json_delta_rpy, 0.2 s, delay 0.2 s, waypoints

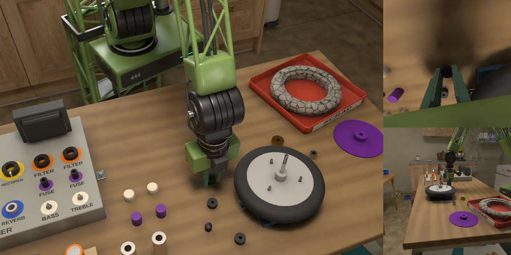R 693 -151 5, 0 0 -100, 20 98 0, 21. Base. Camera 1107 -507 769, -55 40 -73, 58 81 0

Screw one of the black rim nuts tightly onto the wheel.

{"arm": {"position": {"x": 2.8, "y": 5.0, "z": 39.5}, "rotation": {"roll": 0.0, "pitch": -0.1, "yaw": 19.2}, "grip": 0.00}, "base": {"forward": -0.1, "left": -0.2, "turn_left": 0.0}}
